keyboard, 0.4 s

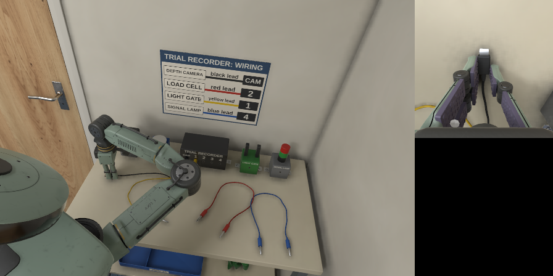R -329 914 787, 0 100 0, -7 0 100, 16. Base. Camera 933, 4 66 75, 100 -7 0

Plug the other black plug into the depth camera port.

> d1 r22 w1 e5 x16
